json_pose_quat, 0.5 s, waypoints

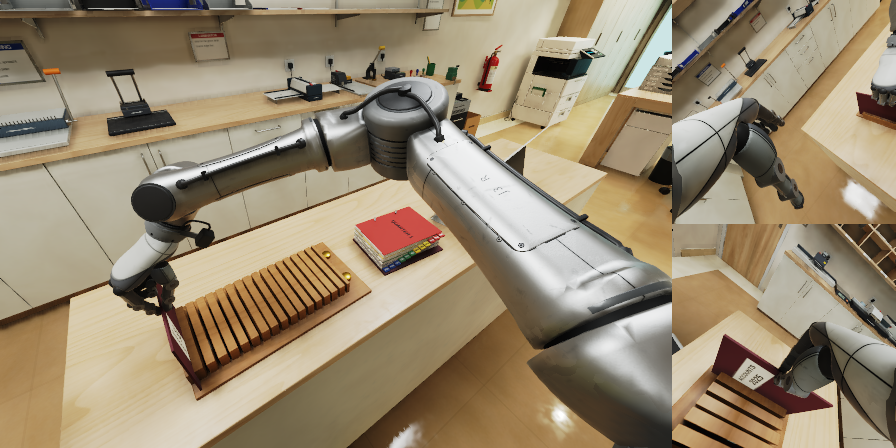R 513 215 153, 0 0 -100, -38 93 0, 0, tips 17 44 134, 18 57 135, 7 47 76, -11 44 68. L 430 500 377, 0 0 -100, -100 -1 0, 104, tips 9 10 133, 25 -112 135, 6 -113 135, -11 -113 131. Base. Head -14 38. Camera 139 -17 586, 76 -19 -62, -24 -97 0
{"right": {"position": [0.513, 0.215, 0.153], "rotation": [0.000, -0.192, 0.981, -0.002], "gripper": 0.000, "thumb": [0.017, 0.044, 0.134], "index": [0.018, 0.057, 0.135], "middle": [0.007, 0.047, 0.076], "ring": [-0.011, 0.044, 0.068]}, "left": {"position": [0.430, 0.500, 0.377], "rotation": [0.002, 0.709, -0.705, 0.000], "gripper": 0.104, "thumb": [0.009, 0.010, 0.133], "index": [0.025, -0.112, 0.135], "middle": [0.006, -0.113, 0.135], "ring": [-0.011, -0.113, 0.131]}, "base": [0.000, 0.000, 0.000], "head": [-0.243, 0.662]}

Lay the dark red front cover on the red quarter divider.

{"right": {"position": [0.513, 0.215, 0.219], "thumb": [0.023, 0.083, 0.110], "index": [0.027, 0.018, 0.109], "middle": [0.007, 0.047, 0.070], "ring": [-0.011, 0.045, 0.062]}, "left": {"position": [0.429, 0.500, 0.378]}}
